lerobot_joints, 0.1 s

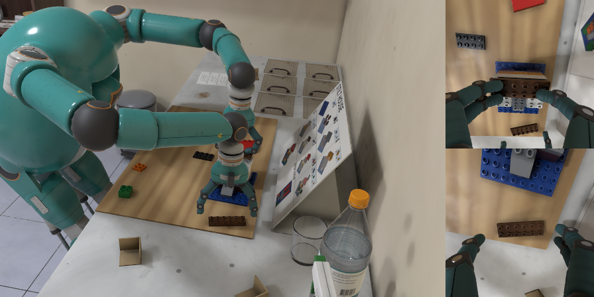R joints 105 62 -83 85 93 -78 29, 579 -227 51, 0 0 -100, 96 29 0, 117, tips 0 -68 146, 12 66 147, -12 66 148. L joints 114 30 -78 72 -89 87 66, 555 -22 95, -1 1 -100, 100 -1 -1, 48, tips 0 33 130, 12 -32 131, -12 -32 131. Torso joints 383. Base. Camera 738 -1040 739, -18 83 -52, 97 24 4
{"right_j1.pos": 104.7, "right_j2.pos": 62.4, "right_j3.pos": -83.1, "right_j4.pos": 85.2, "right_j5.pos": 93.3, "right_j6.pos": -77.7, "right_j7.pos": 28.8, "right_grip.pos": 93, "right_thumb_x.pos": 0.0, "right_thumb_y.pos": -67.7, "right_thumb_z.pos": 146.2, "right_index_x.pos": 11.5, "right_index_y.pos": 66.4, "right_index_z.pos": 147.4, "right_middle_x.pos": -11.5, "right_middle_y.pos": 66.5, "right_middle_z.pos": 147.6, "left_j1.pos": 114.0, "left_j2.pos": 30.3, "left_j3.pos": -77.6, "left_j4.pos": 72.2, "left_j5.pos": -88.7, "left_j6.pos": 87.3, "left_j7.pos": 66.0, "left_grip.pos": 38, "left_thumb_x.pos": 0.0, "left_thumb_y.pos": 33.0, "left_thumb_z.pos": 130.4, "left_index_x.pos": 11.5, "left_index_y.pos": -32.3, "left_index_z.pos": 131.4, "left_middle_x.pos": -11.5, "left_middle_y.pos": -32.4, "left_middle_z.pos": 131.4, "t1.pos": 383.5, "forward.pos": 0.0, "left.pos": 0.0, "turn_left.pos": 0.0}

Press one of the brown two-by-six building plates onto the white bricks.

{"right_j1.pos": 104.7, "right_j2.pos": 62.4, "right_j3.pos": -83.0, "right_j4.pos": 85.2, "right_j5.pos": 93.3, "right_j6.pos": -77.7, "right_j7.pos": 28.8, "right_grip.pos": 81, "right_thumb_x.pos": 0.0, "right_thumb_y.pos": -58.7, "right_thumb_z.pos": 145.2, "right_index_x.pos": 11.5, "right_index_y.pos": 56.4, "right_index_z.pos": 146.3, "right_middle_x.pos": -11.5, "right_middle_y.pos": 57.5, "right_middle_z.pos": 146.6, "left_j1.pos": 114.2, "left_j2.pos": 30.6, "left_j3.pos": -79.0, "left_j4.pos": 72.5, "left_j5.pos": -87.9, "left_j6.pos": 85.9, "left_j7.pos": 66.2, "left_grip.pos": 26, "left_thumb_x.pos": 0.0, "left_thumb_y.pos": 26.1, "left_thumb_z.pos": 127.4, "left_index_x.pos": 11.5, "left_index_y.pos": -26.3, "left_index_z.pos": 130.0, "left_middle_x.pos": -11.5, "left_middle_y.pos": -26.4, "left_middle_z.pos": 130.0, "t1.pos": 383.3, "forward.pos": 0.1, "left.pos": 0.1, "turn_left.pos": 0.0}
